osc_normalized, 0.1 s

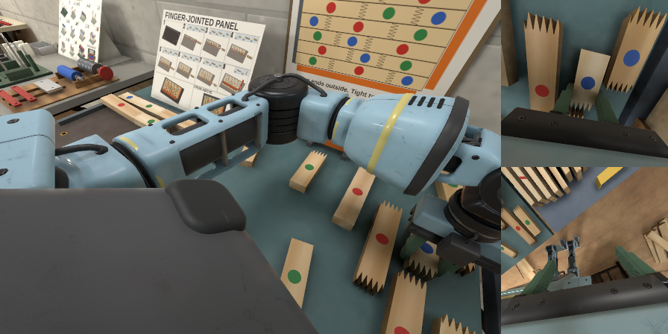R 305 -306 1158, 0 0 -100, 0 -100 0, 110. L 519 42 866, 0 -1 -100, 34 -94 1, 39. Base. Head 57 44. Camera 181 69 1244, 39 61 -69, 84 -54 0

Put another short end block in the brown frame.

[0.000, 0.000, 0.000, 0.000, 0.000, 0.000, -1.00, 0.000, 0.000, 0.074, 0.000, 0.000, 0.000, 0.40, 0.000, 0.000, 0.000, 0.000, 0.000]
